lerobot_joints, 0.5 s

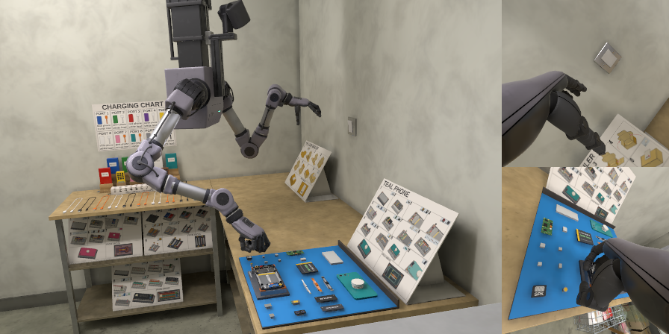R joints -35 38 106 11 -36 36, 314 -461 65, 0 -1 -100, 98 -18 0, 11, tips 15 28 108, 22 65 110, 5 44 74, -11 40 66, -27 38 59. L joints 18 14 140 0 -100 0, 480 345 444, 35 24 -91, -93 1 -35, 96, tips 15 12 123, 26 -105 124, 5 -106 125, -16 -106 122, -40 -102 103. Torso joints 570. Base. Camera 554 -1721 665, -18 96 -22, 98 17 -5
{"right_j1.pos": -34.5, "right_j2.pos": 38.5, "right_j3.pos": 106.4, "right_j4.pos": 10.8, "right_j5.pos": -35.8, "right_j6.pos": 35.6, "right_grip.pos": 11, "right_thumb_x.pos": 15.2, "right_thumb_y.pos": 28.3, "right_thumb_z.pos": 108.3, "right_index_x.pos": 22.5, "right_index_y.pos": 64.6, "right_index_z.pos": 109.7, "right_middle_x.pos": 5.0, "right_middle_y.pos": 43.5, "right_middle_z.pos": 74.3, "right_ring_x.pos": -11.3, "right_ring_y.pos": 39.9, "right_ring_z.pos": 65.9, "right_little_x.pos": -27.0, "right_little_y.pos": 37.6, "right_little_z.pos": 59.2, "left_j1.pos": 18.2, "left_j2.pos": 13.9, "left_j3.pos": 139.9, "left_j4.pos": 0.1, "left_j5.pos": -100.2, "left_j6.pos": 0.0, "left_grip.pos": 100, "left_thumb_x.pos": 15.0, "left_thumb_y.pos": 12.0, "left_thumb_z.pos": 123.1, "left_index_x.pos": 25.9, "left_index_y.pos": -105.4, "left_index_z.pos": 124.4, "left_middle_x.pos": 5.0, "left_middle_y.pos": -106.2, "left_middle_z.pos": 125.3, "left_ring_x.pos": -16.1, "left_ring_y.pos": -106.3, "left_ring_z.pos": 121.7, "left_little_x.pos": -39.7, "left_little_y.pos": -102.0, "left_little_z.pos": 103.2, "t1.pos": 569.7, "forward.pos": 0.0, "left.pos": 0.0, "turn_left.pos": 0.0}

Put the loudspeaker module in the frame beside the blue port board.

{"right_j1.pos": -37.8, "right_j2.pos": 37.7, "right_j3.pos": 110.3, "right_j4.pos": 26.3, "right_j5.pos": -32.5, "right_j6.pos": 7.9, "right_grip.pos": 11, "right_thumb_x.pos": 15.2, "right_thumb_y.pos": 28.1, "right_thumb_z.pos": 108.4, "right_index_x.pos": 22.2, "right_index_y.pos": 64.8, "right_index_z.pos": 109.6, "right_middle_x.pos": 5.0, "right_middle_y.pos": 43.5, "right_middle_z.pos": 73.8, "right_ring_x.pos": -11.4, "right_ring_y.pos": 39.9, "right_ring_z.pos": 65.4, "right_little_x.pos": -27.1, "right_little_y.pos": 37.6, "right_little_z.pos": 58.8, "left_j1.pos": 18.2, "left_j2.pos": 13.9, "left_j3.pos": 139.9, "left_j4.pos": 0.1, "left_j5.pos": -100.2, "left_j6.pos": -0.1, "left_grip.pos": 100, "left_thumb_x.pos": 15.0, "left_thumb_y.pos": 11.9, "left_thumb_z.pos": 123.1, "left_index_x.pos": 25.9, "left_index_y.pos": -105.4, "left_index_z.pos": 124.4, "left_middle_x.pos": 5.0, "left_middle_y.pos": -106.2, "left_middle_z.pos": 125.3, "left_ring_x.pos": -16.1, "left_ring_y.pos": -106.3, "left_ring_z.pos": 121.7, "left_little_x.pos": -39.7, "left_little_y.pos": -102.0, "left_little_z.pos": 103.2, "t1.pos": 569.7, "forward.pos": 0.0, "left.pos": 0.0, "turn_left.pos": 0.0}
